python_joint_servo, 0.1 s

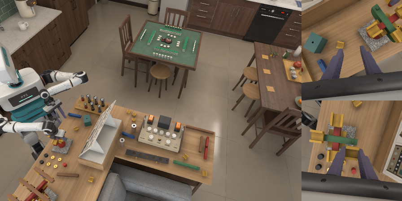R joints 100 -3 -91 43 -70 95 -80, 539 42 196, -13 16 -98, 79 62 0, 33. L joints 106 36 -89 135 -96 97 110, 378 132 190, 40 9 -91, 21 -98 0, 46. Torso joints 402. Base. Camera 1469 -90 1605, -42 49 -76, 69 72 9
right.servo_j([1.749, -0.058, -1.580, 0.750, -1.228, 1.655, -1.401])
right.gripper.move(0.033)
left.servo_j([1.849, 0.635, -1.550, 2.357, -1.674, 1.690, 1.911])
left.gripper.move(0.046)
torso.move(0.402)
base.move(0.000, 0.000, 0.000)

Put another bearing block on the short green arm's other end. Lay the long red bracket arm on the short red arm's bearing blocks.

right.servo_j([1.743, -0.065, -1.580, 0.793, -1.229, 1.634, -1.355])
right.gripper.move(0.021)
